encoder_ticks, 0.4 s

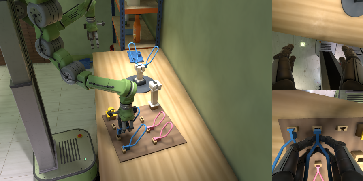R joints 48 -5 40 63 135 124 -3, 352 -506 867, -4 0 -100, -2 100 0, 1, tips 18 -8 146, 18 9 146, -18 5 145, -18 -4 145. L joints -2 -60 91 86 107 163 -161, 341 186 1045, 0 0 -100, 0 -100 0, 126, tips 18 74 147, 18 -74 147, -18 -74 147, -18 74 147. Torso joints 809. Base. Camera 102 -1337 1737, 28 76 -59, 94 -33 1
2591,1987,2508,2767,3582,3463,2016,1,18,-8,146,18,9,146,-18,5,145,-18,-4,145,2022,1366,3088,3031,3263,3901,216,126,18,74,147,18,-74,147,-18,-74,147,-18,74,147,809,0,0,2048

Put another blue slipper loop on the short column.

2555,1930,2573,2795,3545,3519,1906,0,18,20,128,18,-29,118,-18,-31,118,-18,31,118,2023,1365,3088,3032,3263,3901,216,126,18,74,147,18,-74,147,-18,-74,147,-18,74,147,809,0,0,2048
